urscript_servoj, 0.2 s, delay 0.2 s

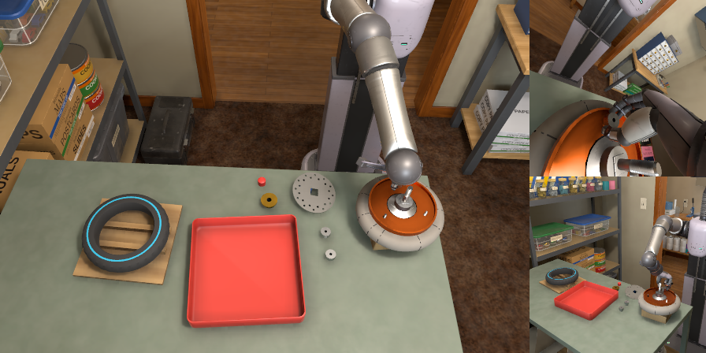R joints 114 -6 13 52 17 -89 -138, 513 -12 121, 0 0 -100, -83 56 0, 21, tips 14 22 104, 21 56 105, 6 56 106, -9 36 47. Torso joints 831. Base. Camera 1129 -301 984, -58 -3 -81, -5 100 0
servoj([1.9811, -0.1045, 0.2197, 0.9040, 0.2948, -1.5477, -2.4073])
rq_move(188)
set_thumb([0.014, 0.022, 0.104])
set_index([0.021, 0.056, 0.105])
set_middle([0.006, 0.056, 0.106])
set_ring([-0.009, 0.036, 0.047])
set_torso([0.831])
set_base([0.000, 0.000, 0.0000])

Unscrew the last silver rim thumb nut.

servoj([2.2680, 0.0209, 0.1851, 1.4887, 0.6715, -0.8550, -1.9626])
rq_move(169)
set_thumb([0.013, 0.019, 0.104])
set_index([0.021, 0.058, 0.105])
set_middle([0.006, 0.058, 0.106])
set_ring([-0.009, 0.036, 0.049])
